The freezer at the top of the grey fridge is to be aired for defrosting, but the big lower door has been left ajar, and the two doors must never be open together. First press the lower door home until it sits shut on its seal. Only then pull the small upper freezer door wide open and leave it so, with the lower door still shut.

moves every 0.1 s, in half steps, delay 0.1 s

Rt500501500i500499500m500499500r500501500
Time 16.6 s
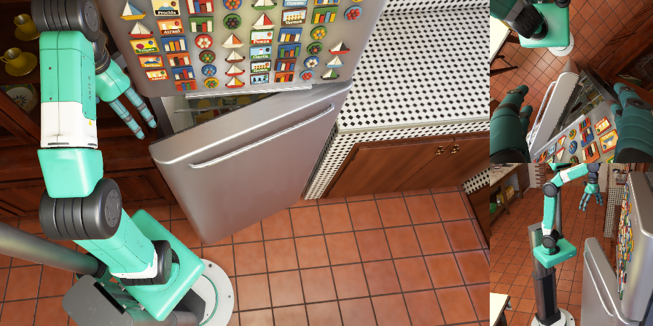C565 R434650351500600500422500563126t518426647i518574647m482574647r482426647e437627287

R507502496501500502500t500512500i500488500m500488500r500512500
R519508491503502505500
R542516480508506508500t500511499i500489499m500489499r500511499
R564526467513508514500t500507499i500490499m500490499r500510499
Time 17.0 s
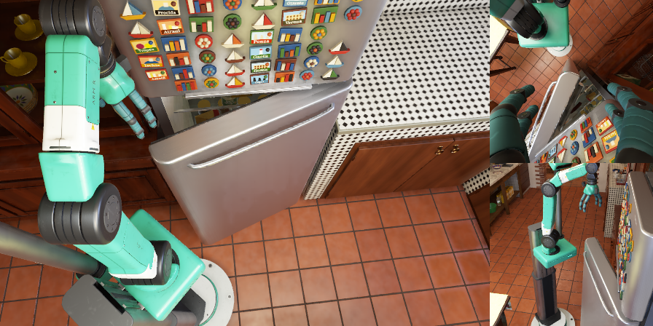C565 R438652349497600503423496564107t518438647i518561647m482561647r482439647e437627282

R579536461516510519500t500506500i500489500m500489500r500511500
R587544461516512519500t500505500i500488500m500488500r500512500
R587550467516512519500t500506500i500488500m500488500r500512500
R587558469517512521500t500507500i500488500m500488500r500512500
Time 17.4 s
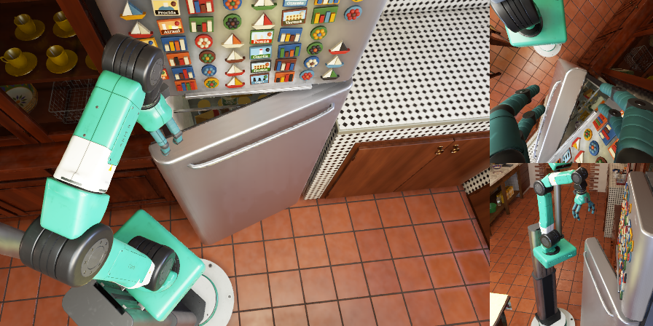C565 R455661342483597515431477568087t518446646i518548647m482548647r482452647e432627271

R588566472519512522500t500508500i500488500m500488500r500512500
R588572473519514522500t500509500i500488500m500488500r500512500
R586578479517514521500t500509500i500488500m500488500r500512500
R585582483517514521500t500509500i500488500m500488500r500512500
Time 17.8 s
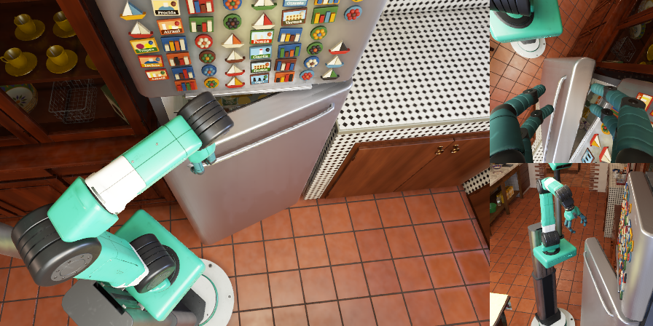C565 R473675337469590531443457570062t518456646i518534647m482534647r482466647e431627275

R582586487519514522500t500511500i500488500m500488500r500512500
R579590490519514524500t500512500i500493500m500493500r500506500
R573592497519514524500t500512500i500495500m500495500r500505500
R570594502521514524500t500512500i500496500m500496500r500504500
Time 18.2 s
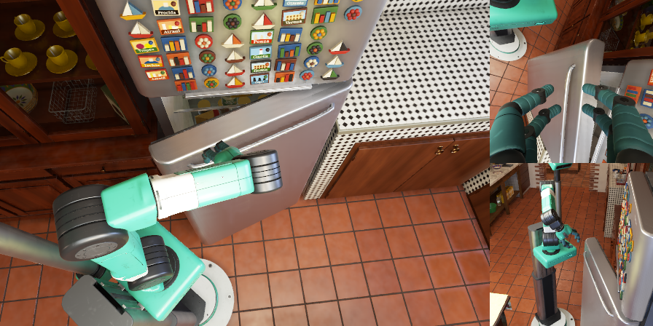C565 R489693335458578546459438567038t518470647i518524647m482524647r482476647e446627283

R566596507521514524500t500502500i500495499m500495499r500505499
R563598512522516526500t500511496i500480493m500480493r500521493
R556596517522516526500t500502499i500497499m500497499r500503499
R548594523522516526500t500513496i500486495m500486495r500514495
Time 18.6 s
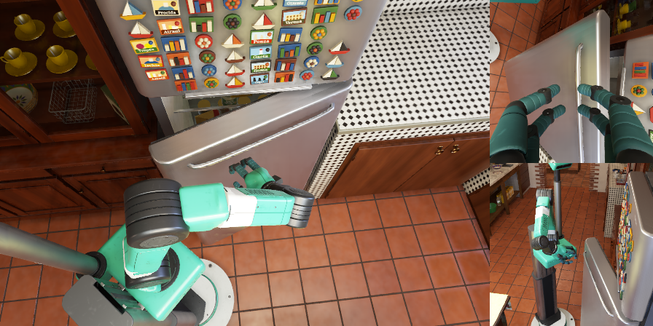C565 R502713338450560563480422559015t518480644i518511643m482511643r482489643e472633287

R542590528522516526500t500499502i500510503m500510503r500490503
R534584534521516528500
R527576538522516526500i500511504m500511504r500489504
R519568544522516526500
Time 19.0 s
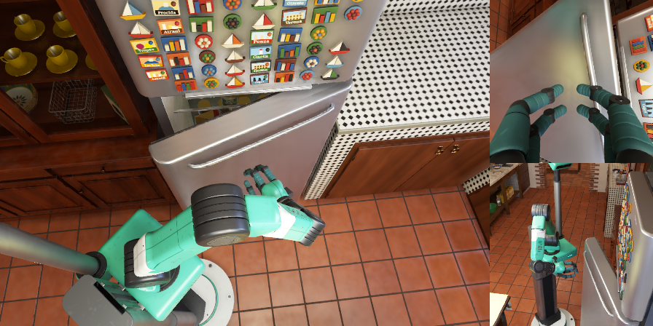C565 R510730345448538576503411546024t518480646i518519646m482519646r482481646e496647290

R510560550522516526500
R502550554521518528500
R493538556522516526500
R485526556521514524500
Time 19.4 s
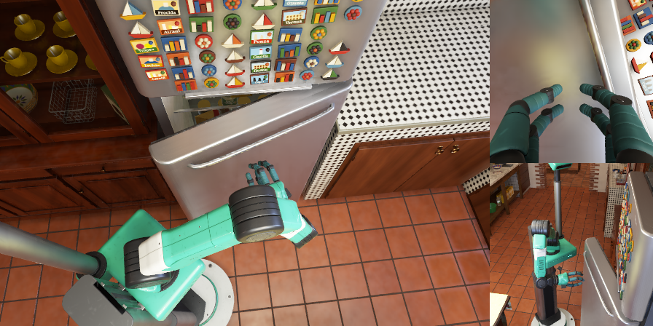C565 R511740357452515586525408530026t518479646i518521647m482521647r482479647e511662296

R483516549519514522500
R486506536512510516500
R490500522508506510500
hold
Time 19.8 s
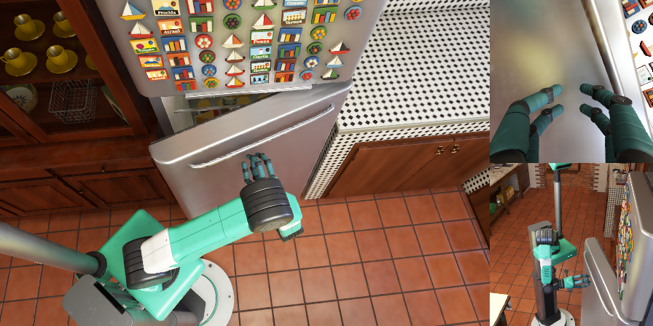C565 R508742365457501590538409519026t518479646i518521647m482521647r482479647e514669302

hold
hold
R496500509
R490500522
R483500535500502500500
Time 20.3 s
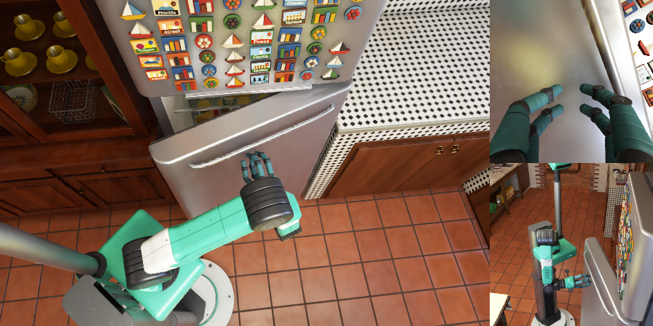C565 R507742367457500590538409518026t518479646i518521647m482521647r482479647e514669304

R477498541500504500500
R467498553500510500500
R456500571500514500500
R454500581500516500500
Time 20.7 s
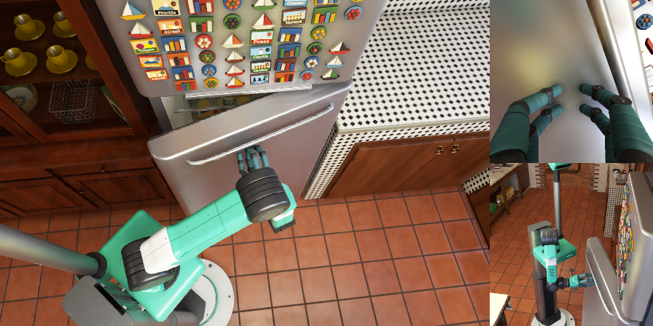C565 R503742375462500592539409516025t518479646i518520646m482520646r482478646e510668313

R458502582500516500500
R463500577500518500500
R469500572500518500500
R475500564501514498500
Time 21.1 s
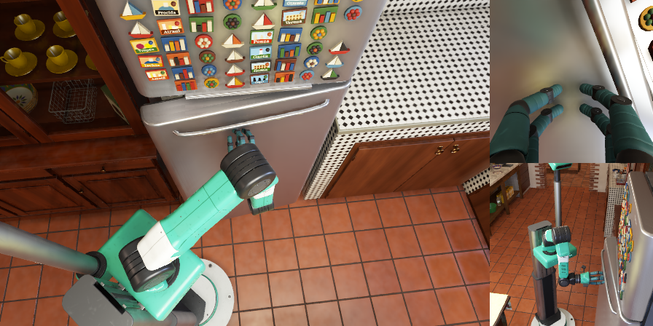C565 R494742392473500596541409511026t518479646i518521647m482521647r482479647e501667327

R480500553500512500500
R488500538500508500500
R493500527500506500500
R497500520
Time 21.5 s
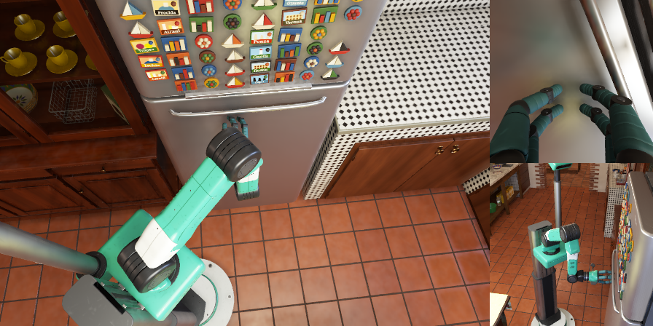C565 R491742402480500598541409508026t518479646i518521647m482521646r482479647e495667333

R497502520
R497502520
Rr500501500
Rm500502502
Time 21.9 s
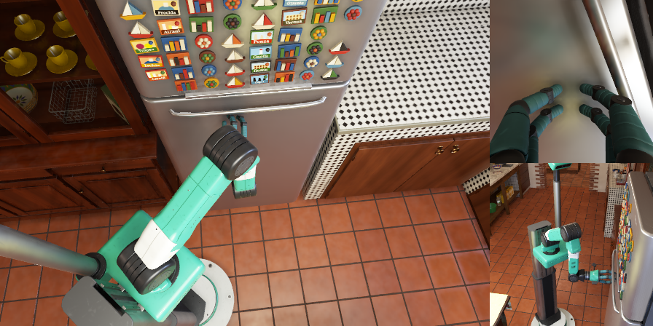C565 R491742403483500598542409507026t518479646i518521647m482520645r482478646e494667334

hold
hold
R498502506m500503503
R500500492r500502501
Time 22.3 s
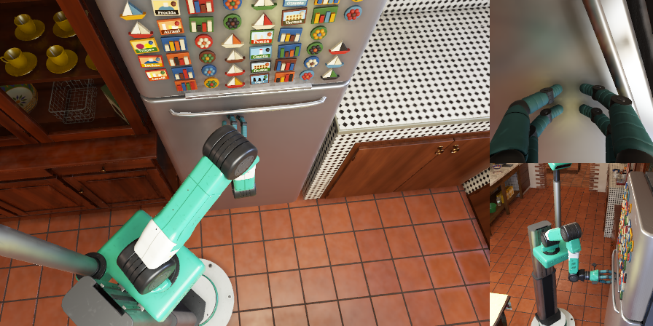C565 R491742403483500599541409507026t518479646i518521647m482520645r482478646e494667334

R503490464501496498500
R507472436501498496500r500500501
R507446425502500492500m500499499r500499500
R506422437502502486500
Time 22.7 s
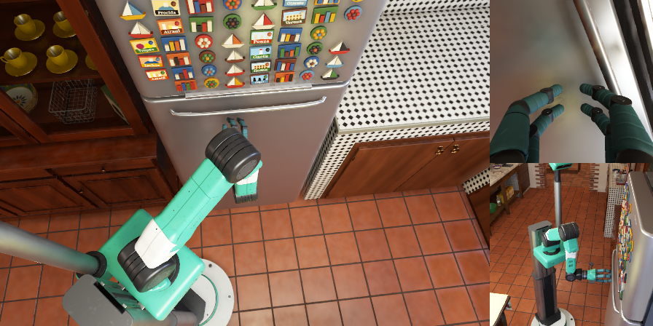C565 R492738394482500598540408507026t518479646i518521647m482523648r482479647e496661325

R501406463503502480500
R500398484504504476500
R498398506503506472500
R496408524504506468500
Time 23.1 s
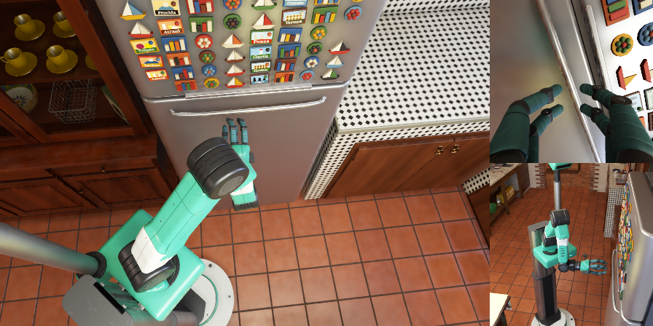C565 R493718387485500599526403504026t518479646i518521647m482521647r482479647e482644311

R495432534504506468500
R497456534506506470500
R499478527504504478500
R498490516502502486500
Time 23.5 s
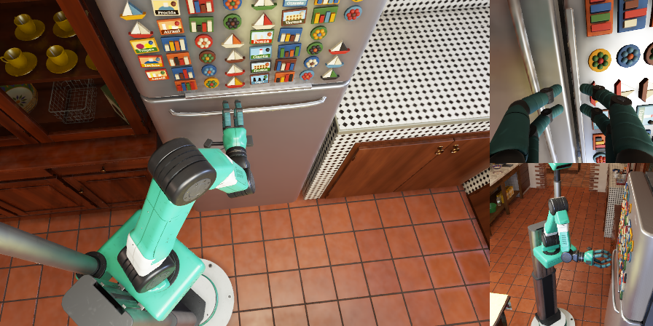C565 R492705393489500599504400501026t518479646i518521647m482521647r482479647e472638309

R498498508502502494500
hold
hold
hold
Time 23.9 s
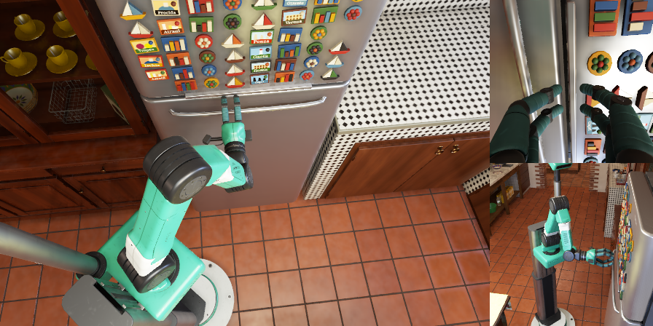C565 R492705395490500600500400500026t518479646i518521647m482521647r482479647e471638309

R499500512
R498498524
R498498532
R497498528
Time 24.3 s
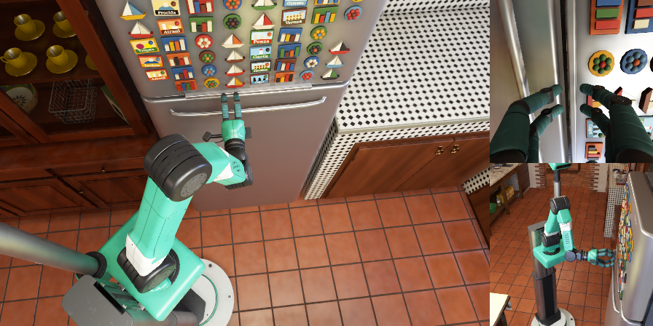C565 R491704399490500599500400500026t518479646i518521647m482521647r482479647e471638311

R497500520
R499500512
R500500506
hold
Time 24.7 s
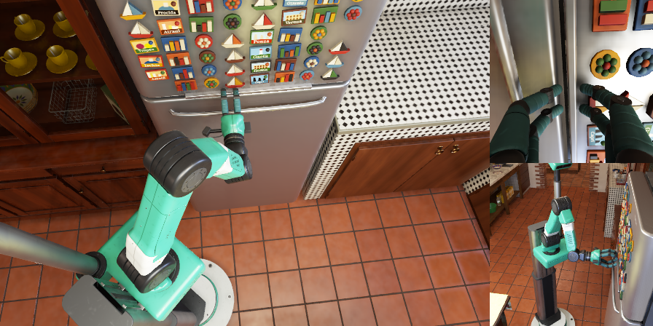C565 R491704402490500600500400500026t518479646i518521647m482519646r482479647e471639313

hold
Rt500504501i500495500m500496501r500506500
hold
R499500504t500505500i500494500m500496500r500506500
Rt500506500i500494500m500494500r500506500
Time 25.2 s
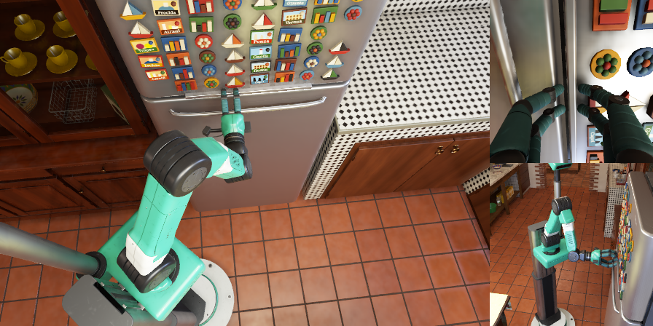C565 R491704402490500600500400500018t518483647i518516647m482516647r482484647e471639313

Rt500506500i500494500m500494500r500506500
Rt500506500i500499500m500499500r500506500
Rr500502499
Rt500513494i500480491m500480491r500519491
Rt500524486i500462477m500462477r500534478
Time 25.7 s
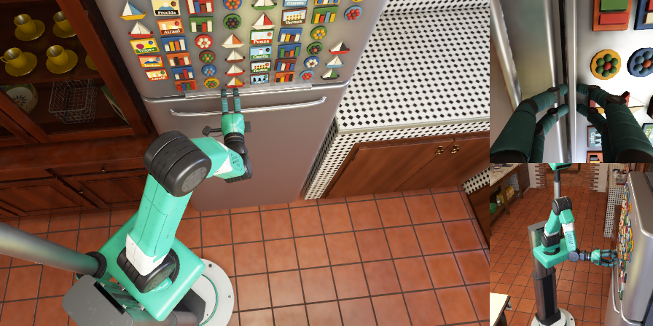C565 R491704402490500600500400500010t518489647i518515647m482515647r482489647e470639313

Rt500532478i500452465m500452465r500544467
Ri500454466
Rm500454466
R500500500
Rt500530480
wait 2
R502500492500496500500
R505500483500494500500
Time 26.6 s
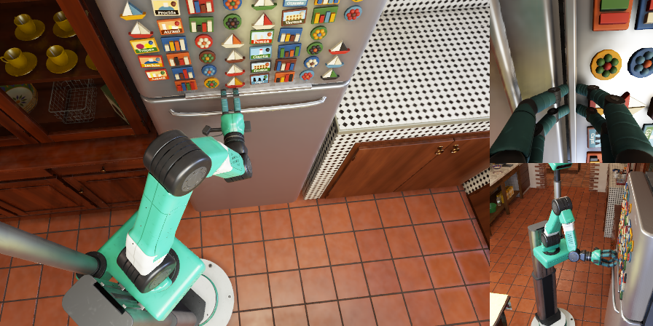C565 R491704403490500599500400500007t518490646i518513646m482513646r482490646e471639313

R510500470500492500500
R514500454499490502500
R524500432499484502500
R531500421500480500500
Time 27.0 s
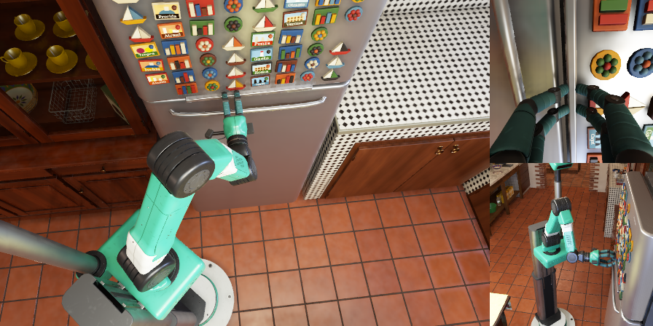C565 R493704397484500599500400500007t518490646i518513646m482513646r482490646e475639309

R532500426500478500500
R530500440500480500500
R521500458498486499500
R513500473500490500500
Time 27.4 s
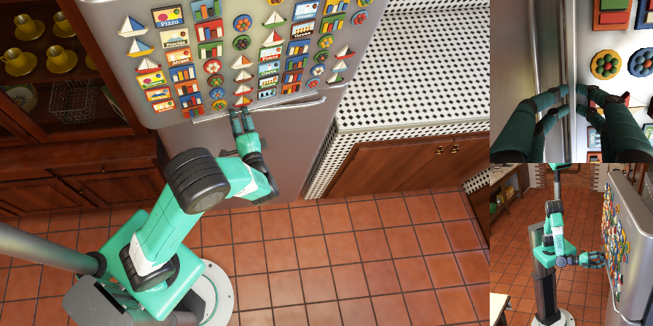C565 R499704383470500595500400500007t518490646i518513646m482513646r482490646e482641303

R506502487
hold
hold
hold
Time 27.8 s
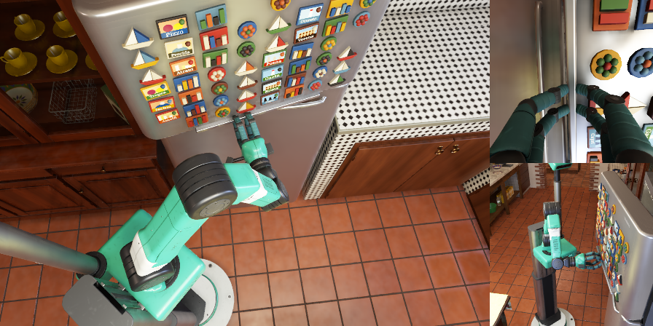C565 R500704380467499594500400499007t518490646i518513646m482513646r482490646e483642302

R498500499t500517492i500474487m500474487r500524488
R501500498t500499500i500499500m500499500r500501500
R502500494t500498500i500502500m500502500r500498500
R503500490t500496500i500504500m500504500r500496500
R505500483t500492499i500507499m500507499r500492499
R507500473498498499500t500492500i500507499m500507499r500491500
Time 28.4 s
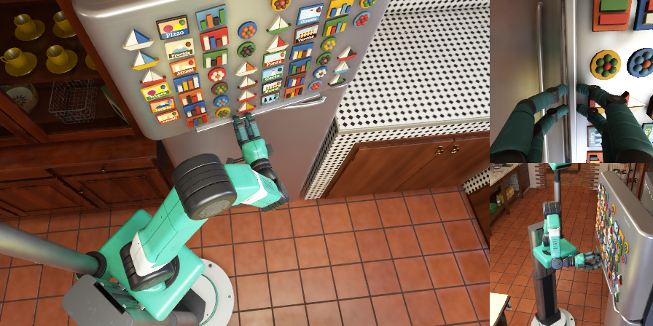C565 R500704378467500594500400500014t518486646i518516647m482516647r482486646e484641301

R504496460492498500500i500504500m500504500r500494500
R499490450484498500500
R487480455473498499500
R480476466466498497500
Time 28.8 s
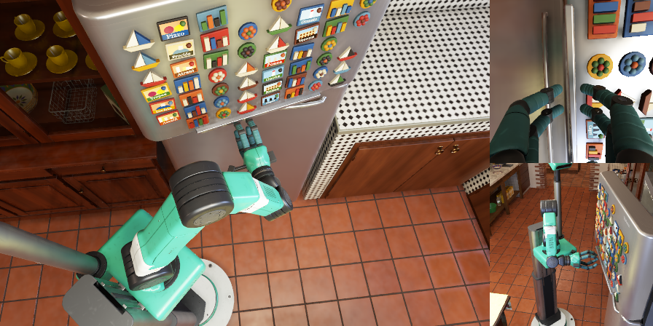C565 R501703370466508594500400508026t518479646i518521647m482521647r482479646e478637294

R480472474462498496500
R482468475460500494500
R484460473461502490500
R480456472464502488500
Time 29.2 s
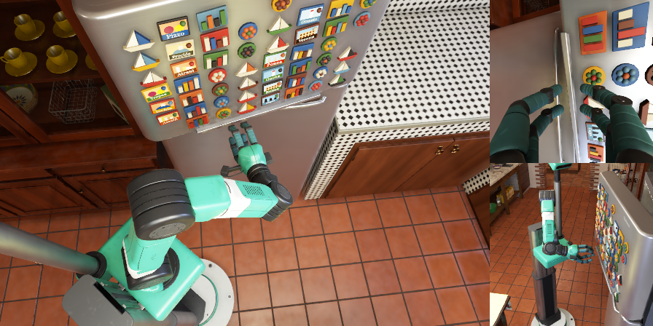C565 R497698364466534588496406535026t518479646i518521647m482521647r482479646e459630287

R478454474464500488500
R476452475464500488500
R471450476464500488500
R463450476464500488500
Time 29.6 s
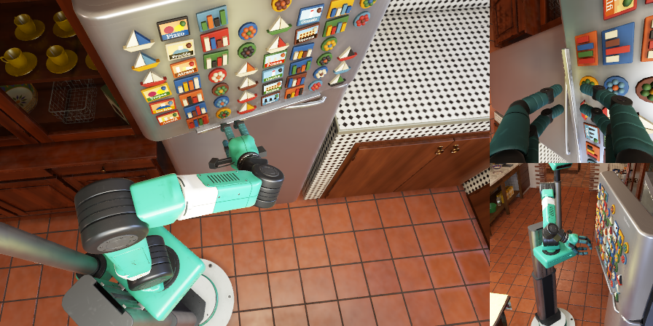C565 R492689358471558576489419558026t518479646i518521647m482521647r482479646e443627282

R457452476463500490500
R451452475461500490500
R445454475461500490500
R440456476463502490500
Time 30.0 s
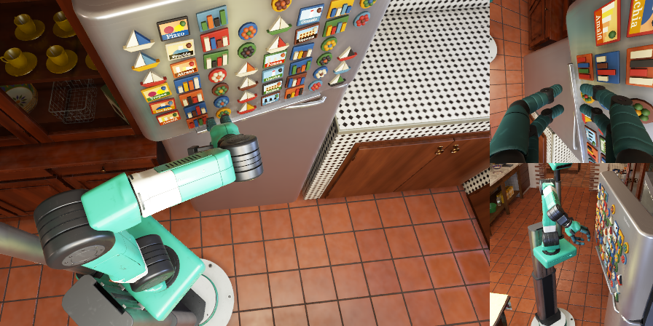C565 R483679352477579557483439578026t518479646i518521647m482521647r482479646e432627276

R436460475465504491500
R432462474463504490500
R424464474463504490500
R420466475464506488500
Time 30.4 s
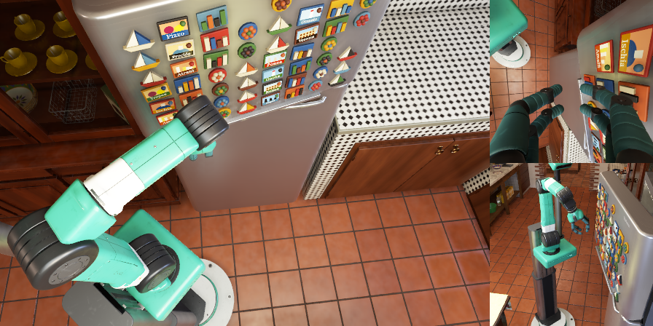C565 R469671346484593534482463591026t518479646i518521647m482521647r482479646e428628269

R415472476466508487500
R413476477469508484500
R411480483476508481500
R412486489480506480500
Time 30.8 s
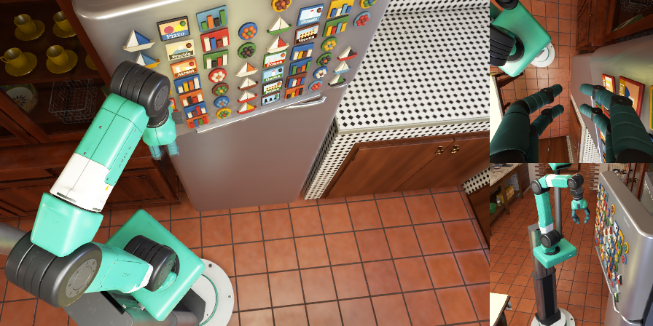C565 R451665340497599512484487598026t518479646i518521647m482521647r482479646e433628264

R412492495483506479500
R410498505487504478500
R407502515493504478500
R404510528498504475500
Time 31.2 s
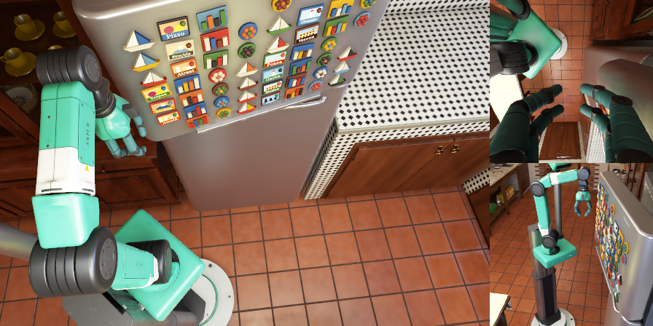C565 R434664339514599502487500599026t518479646i518521647m482521647r482479646e439627270

R400516542503504472500
R406522558505502472500
R415528571507504473500
R434532584507506475500
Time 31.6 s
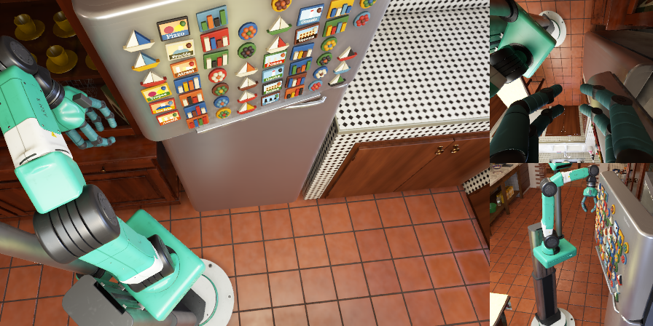C565 R415667349535594504490500599026t518479646i518521647m482521647r482479646e431627288

R454536595507506475500
R479538602506506477500
R499540605504508478500
R521540603499508479500
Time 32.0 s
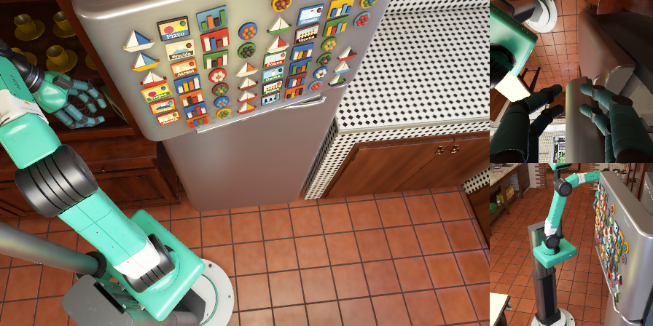C565 R407674369551586505495497600026t518479646i518521647m482521647r482479646e417633308

R538540599497508479500
R553536588497510481500
R565534581495512480500
R571530568492510483500
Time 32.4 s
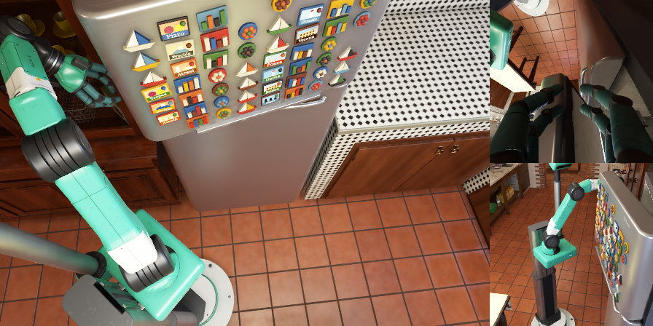C565 R416682389563577498502500600026t518479646i518521647m482521647r482479646e412642326

R572528556491508485500
R561518537494506490500
R541508519496504493500
R521502508
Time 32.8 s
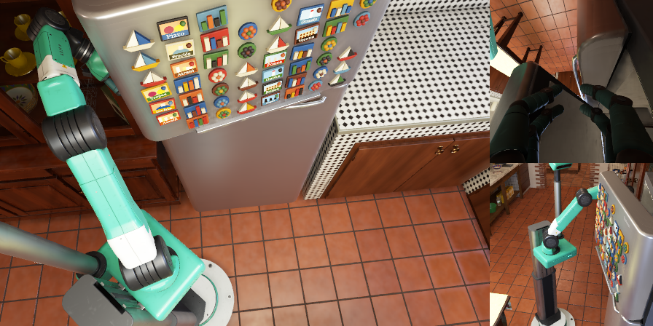C565 R430686399570571490509506599026t518479646i518521647m482521647r482479646e414648336

hold
R500500500500502500500
hold
R500500500500500500500
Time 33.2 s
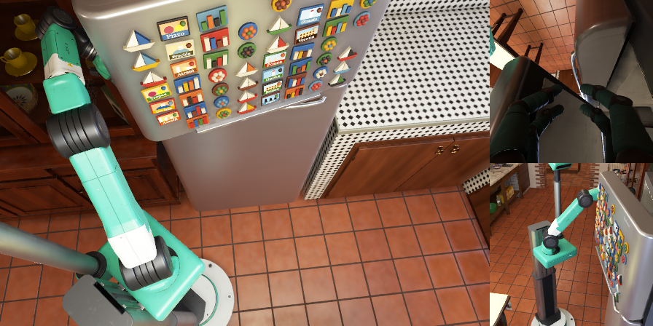C565 R431686400570570489510506599026t518479646i518521647m482521647r482479646e414648337

R502500494
R507500483
R511500468498502499500
R514500448496504499500
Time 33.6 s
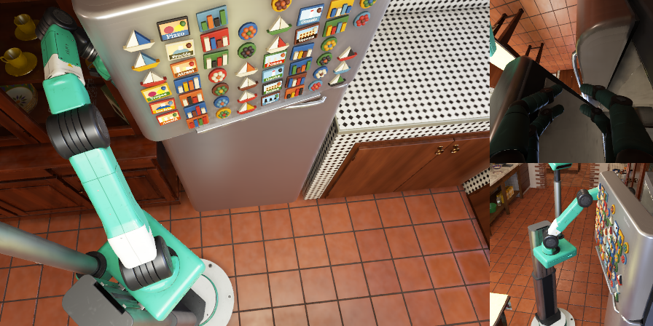C565 R432687397570570489510506599026t518479646i518521647m482521647r482479646e416646333

R519500428494508498500
R528498408492512500500r500497501
R535498398490514499500
R540500395490514497500r500497501
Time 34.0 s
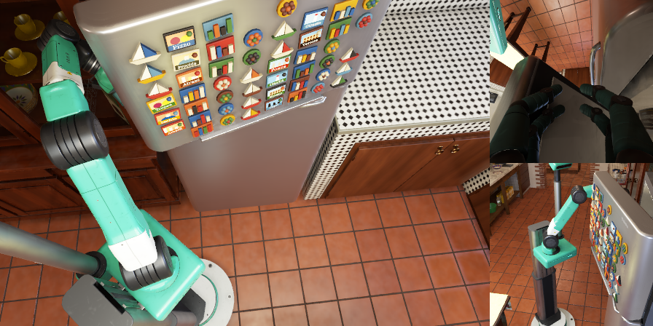C565 R437687381570569481516511598026t518479646i518521647m482521647r482480646e421637321

R542500397490514497500
R545500398490514497500
R549500399492514498500
R553500400492514498500r500499500
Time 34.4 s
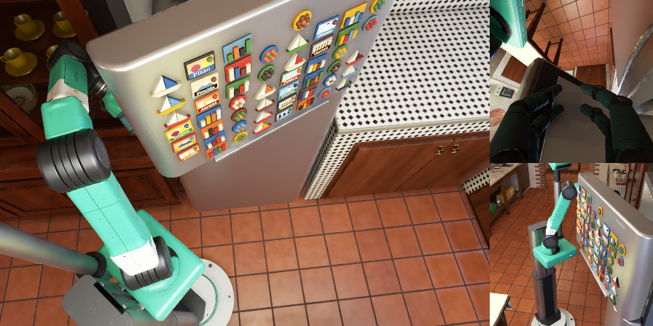C565 R446687359569566470525517595026t518479646i518521647m482521647r482480646e428631306

R557498403492514498500
R562498407492514498500
R565500410492514498500
R569500411492514498500
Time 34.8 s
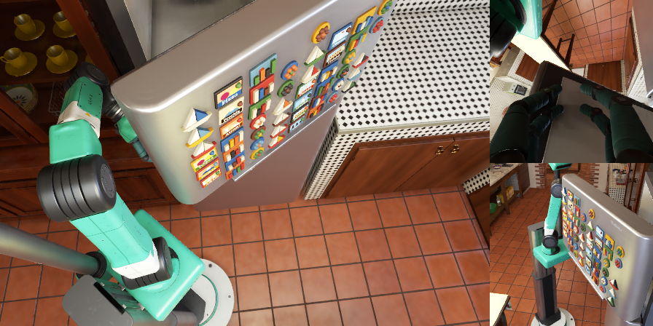C565 R458687339567563460535521591026t518479646i518521647m482521647r482480646e434627291

R570500413492512498500
R574500416495512497500
R577500419495512497500
R581500422495510497500
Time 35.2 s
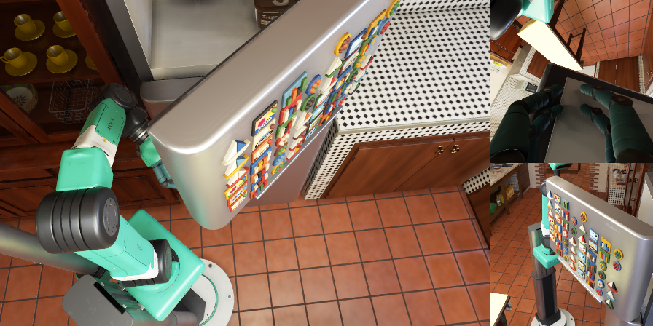C565 R473687320564560451543524587026t518479646i518521647m482521647r482480646e437627277

R584500425495510497500
R585498427495510497500
R588498432497508495500
R592500435497506495500
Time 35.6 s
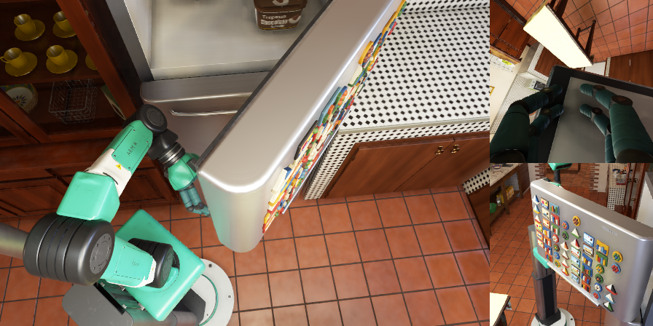C565 R491687304561557444550527582026t518479646i518521647m482521647r482479646e434627269

R595500438497506495500
R598500443497506495500
R601498448497506495500
R602498450499504496500
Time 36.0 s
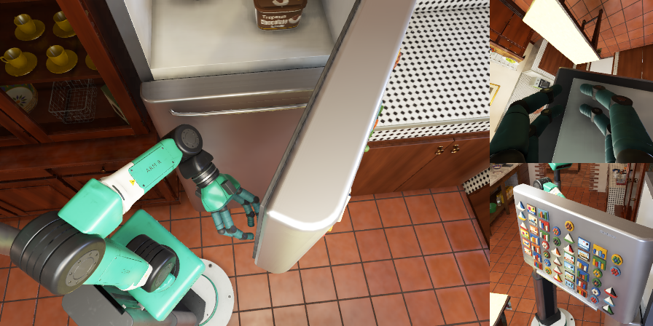C565 R510687291559554440556526579026t518479646i518521647m482521647r482479646e431627272

R603500453500504494500
R607500456
R610500461499502496500
R611498465501500496500
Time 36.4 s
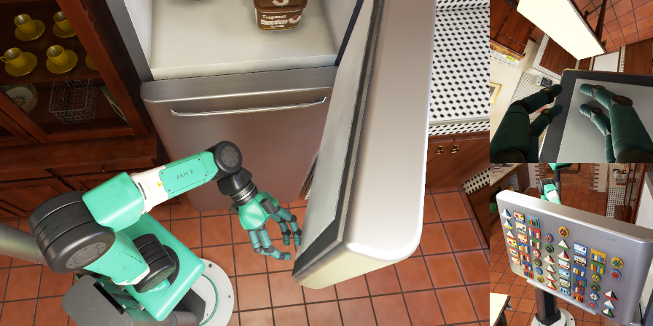C565 R532687281558552438559525577026t518479646i518521647m482521647r482479646e439627281

R611500469502498494500
R613500472503498495500
R616500477503498497500
R617500481503496497500
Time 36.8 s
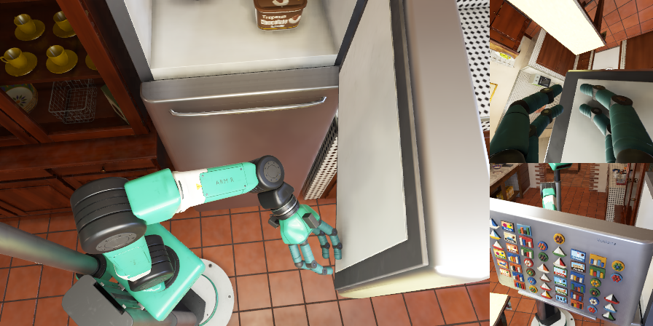C565 R554687274559552439560523577026t518479646i518521647m482521647r482479646e454628286

R616500485503494497500
R611498488505494497500
R603498492505494497500
R592500497505492497500
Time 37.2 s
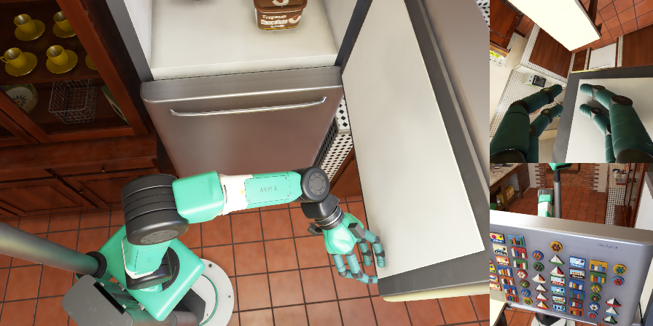C565 R577687270562553442558520579026t518479646i518521647m482521647r482479646e471633288

R576500501504492499500
R560498501
R545500502502496499500
R533500500502496499500
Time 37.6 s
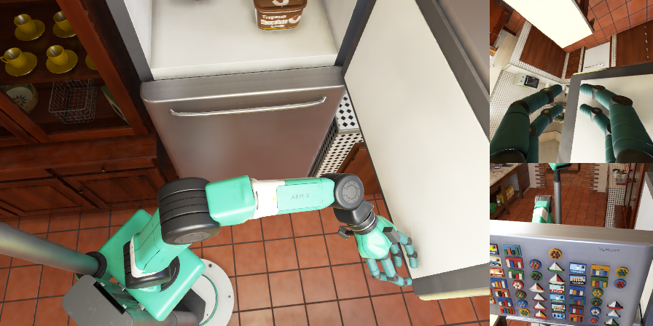C565 R592686270564555446555518582026t518479646i518521647m482521647r482479646e481637289

R519498499
R508500500
hold
hold
